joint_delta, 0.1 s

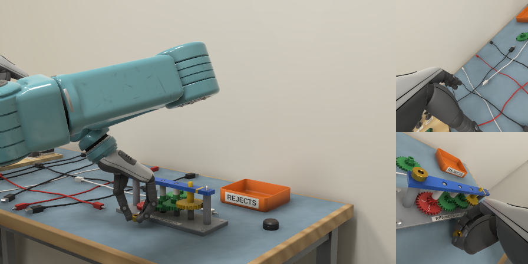R joints 113 20 -111 120 73 -102 152, 451 -125 27, 0 1 -100, 61 -79 -1, 8, tips 15 34 124, 24 58 125, 6 56 125. L joints 80 63 -33 129 72 -105 51, 459 292 206, 0 0 -100, -100 0 0, 96, tips 15 12 123, 21 -106 124, 4 -106 125. Torso joints 222. Base. Camera -269 -860 375, 77 61 -17, 62 -78 -1

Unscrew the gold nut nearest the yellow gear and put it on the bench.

R496478485466532501556492t501515495i498491497m500493497 L500499500500500500501500 B500500500
